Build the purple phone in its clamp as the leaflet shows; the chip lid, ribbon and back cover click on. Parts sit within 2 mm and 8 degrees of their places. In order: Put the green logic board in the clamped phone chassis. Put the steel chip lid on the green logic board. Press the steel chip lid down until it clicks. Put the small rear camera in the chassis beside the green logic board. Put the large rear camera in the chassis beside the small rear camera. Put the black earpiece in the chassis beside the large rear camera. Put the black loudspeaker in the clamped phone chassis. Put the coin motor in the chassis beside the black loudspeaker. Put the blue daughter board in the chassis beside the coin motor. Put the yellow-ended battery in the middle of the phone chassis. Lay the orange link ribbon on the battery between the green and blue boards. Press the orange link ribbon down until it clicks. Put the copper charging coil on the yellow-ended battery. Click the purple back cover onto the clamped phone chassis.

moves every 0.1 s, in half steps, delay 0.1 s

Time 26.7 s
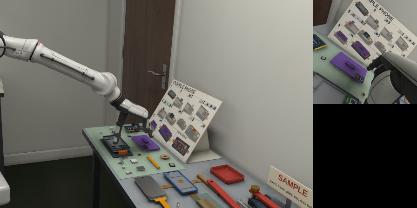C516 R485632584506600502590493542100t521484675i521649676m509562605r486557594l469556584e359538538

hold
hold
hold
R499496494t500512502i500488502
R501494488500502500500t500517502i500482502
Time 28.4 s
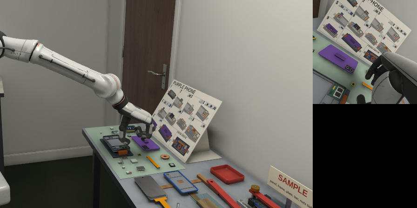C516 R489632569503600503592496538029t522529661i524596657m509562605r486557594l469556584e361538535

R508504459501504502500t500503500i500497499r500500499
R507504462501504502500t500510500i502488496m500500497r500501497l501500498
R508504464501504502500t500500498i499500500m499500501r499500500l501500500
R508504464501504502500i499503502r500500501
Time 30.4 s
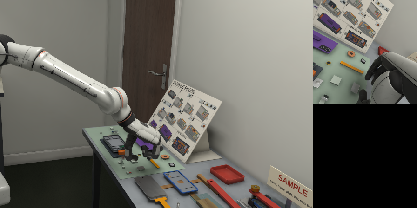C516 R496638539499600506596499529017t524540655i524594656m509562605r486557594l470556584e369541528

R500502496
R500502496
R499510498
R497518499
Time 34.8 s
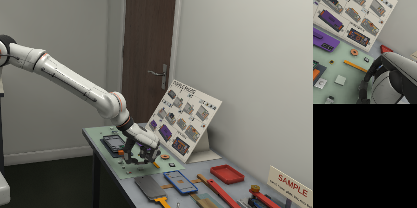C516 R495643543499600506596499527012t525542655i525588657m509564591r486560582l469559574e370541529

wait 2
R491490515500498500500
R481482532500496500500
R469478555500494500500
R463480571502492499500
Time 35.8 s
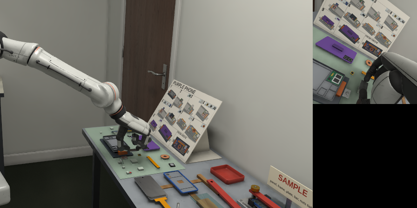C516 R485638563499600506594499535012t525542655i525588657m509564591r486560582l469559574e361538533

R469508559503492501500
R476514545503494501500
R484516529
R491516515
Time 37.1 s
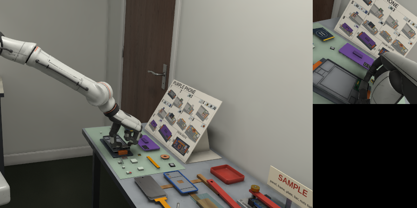C516 R477642579498600507591499541012t525542655i525587657m509564591r486560582l469559574e358537536

Rt500497500i500505500m500500502r500500501l500500501
Rt499498500i499505500m500499507r500497504l500499502
Rm500500508r501496505l501496505
Rt500501500m500500508r501496505l501497505
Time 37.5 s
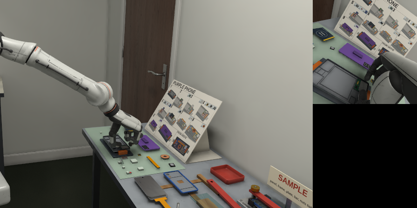C516 R477642579498600507591499541017t524539655i525593657m509563596r486558584l469558576e358537536

R500494500t500501500m500499507r500500503l501499503
R500490500r500500503l501500502
R500486496r500500503l501500502
R502486486m500500501r500500503l500500503
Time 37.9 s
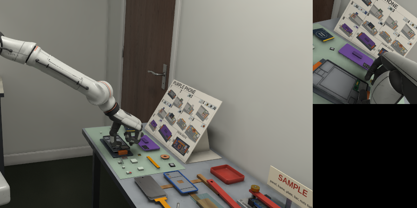C516 R477641579498600507591499541016t524540655i524593657m509562604r486556589l470555581e358537536

R508486479
R509490476r499501502l500500502
R506494480l501500502
R504498489r500501502
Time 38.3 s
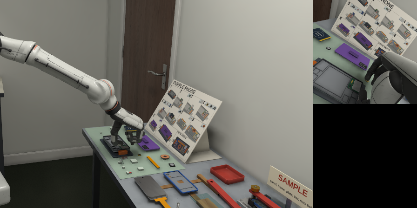C516 R479639575498600507591499541016t524540655i524593657m509562605r486556592l470555584e358537535

hold
hold
R497498499
hold
hold
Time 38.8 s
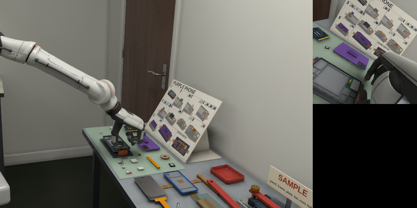C516 R479639574498600507591499541016t524540655i524593657m509562605r486557594l470555585e358537535

hold
R491502515497500499500t500505500i501494500
R483508527495500498500
R483512527494500496500i500494500
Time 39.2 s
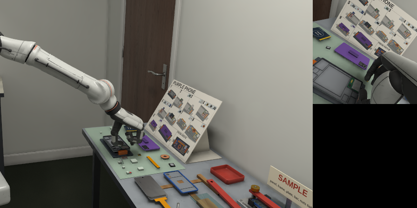C516 R478639576498600506591500541012t524543655i525590657m509562605r486557594l470555585e358537535

R489514514t500502500i500494500
R493508505i501494500
R498502501t500502500i501494499
Rt500503500i501494499
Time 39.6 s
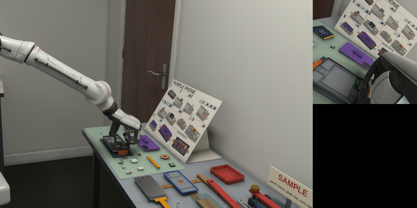C516 R476642579499600503591499541006t524546655i525584657m509562605r486557594l470555585e357537536

Rt500504500i500495500
R497502499t500504500i500495500
R497506499t500504500i500495500
R500512500t500504500
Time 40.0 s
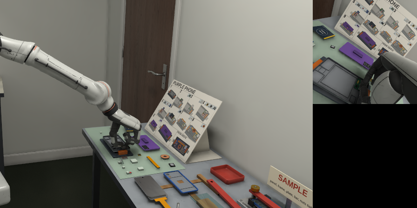C516 R476642579499600504591499541000t524550655i526577657m509562605r486557594l470555585e357537536

R500514500t500505500
R497518499t500504500
R496524500498500501500t500504500i500500501
R495530498t500504500
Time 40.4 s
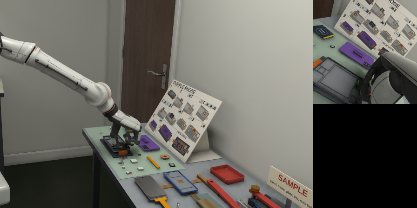C516 R477643579500600504591498541000t524555654i527574655m509562605r486557594l470555585e358537537

R495534498t500503501
R495534498
hold
hold
R496520500t500493502i498511502
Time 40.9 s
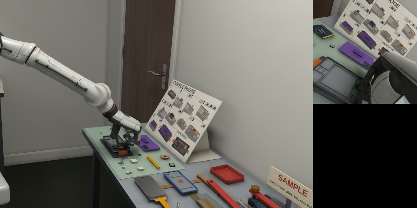C516 R477644579501600504591498541000t525556653i527574655m509562605r486557594l470555585e358537537

R496506500t500488502i498517502
R496492500t500486502i497519502
R497482497t499487502i497515503
R505474491i497514504
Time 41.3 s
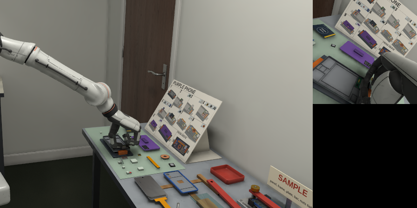C516 R476643579499600503591499541007t525546654i525587655m509562605r486557594l470555585e357537537

R507478482t500501500i500499501
R511484475t501505500i501493500
R510490474i501492499
R507496482t500503500
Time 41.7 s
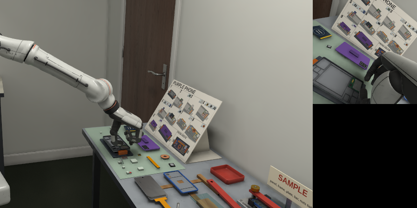C516 R478639575499600503591499541009t524545655i525589657m509562605r486557594l470555585e357537536

hold
hold
hold
hold
R500492500500512500500t500498500
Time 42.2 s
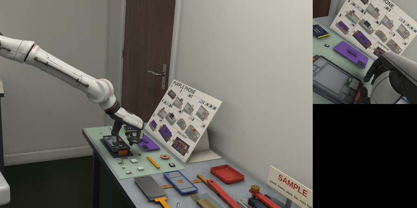C516 R479639573499600503591499541006t524547655i525587657m509562605r486557594l470555585e357537535

R500488500500524500500t500502498i501495498m500500499r500500498l500500498
R503490501500530500500t500500499i500498500m499500501r499500500l500500499
R503492503500534500500t501504498i501496498m499500500r500500499
R505494502500538500500t500500501i500501501m500500501r500500501l500500501
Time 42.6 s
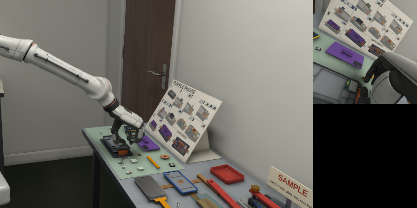C516 R479637573499600504597500524004t524547654i525584656m509562605r486557593l470555584e356536536

R505496502500540500500t500500501
R504498500500540500500
R505498502499544498500
R507498501499550498500
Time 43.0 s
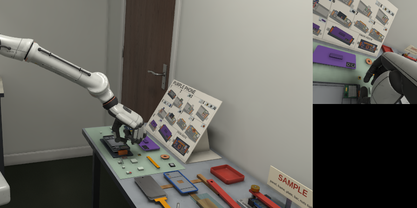C516 R480637574500600505600500498004t525548654i526585657m509561605r486557594l470555585e355536538

R508500503499556498500
R510504502500560500500
R510506502498562501500
R510508502498562501500
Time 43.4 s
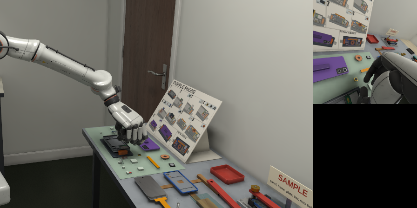C516 R483637574503600506588500452004t525548654i526585657m509561605r486557594l470555585e359538542

R508508503500562500500
R508512503500562500500
R508514503498558501500
R506516504498552501500
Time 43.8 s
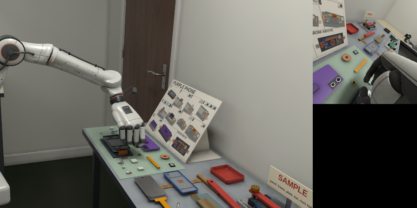C516 R485639575507600505557500418004t525548654i526585657m509561605r486557594l470555585e369543550

R505516502500544500500
R505516502500536500500
R503516501499528503500
R501518502499520503500
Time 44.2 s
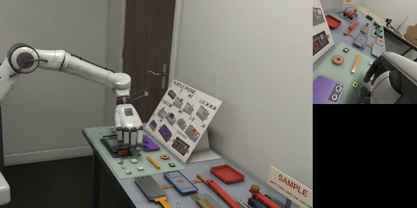C516 R487642575508600502529500404004t525548654i526585657m509561605r486557594l470555585e379551556

R502516499500512500500
hold
hold
hold
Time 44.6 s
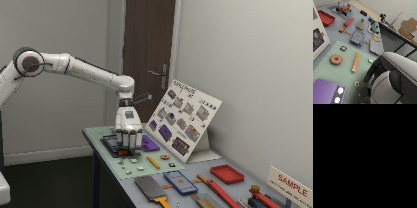C516 R487645575508600501521500402004t525548654i526585657m509561605r486557594l470555585e383554558

R497500499
hold
hold
hold
R514506502500502500500
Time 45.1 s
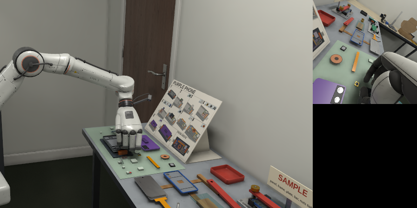C516 R487645575508600502521500402004t525548654i526585657m509561605r486557594l470555585e383554558

R528516503
R525522502
R512518501
R503510501502500499500
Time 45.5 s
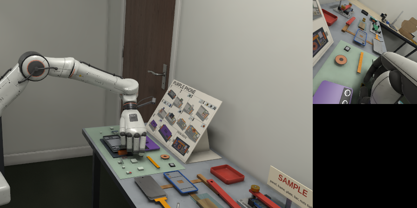C516 R491648576507600501520500402004t525548654i526585657m509561605r486557594l470555585e387558560

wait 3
Ri499501500
hold
hold
Rt500505500i501496500
hold
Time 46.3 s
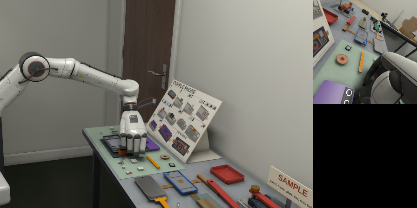C516 R492650576507600502520500402004t525548654i525585656m509562605r486557594l470555585e388558560

Ri501496500
Rt500503500i500496500
Rt500503500i500496500
Rt500499500i500499500
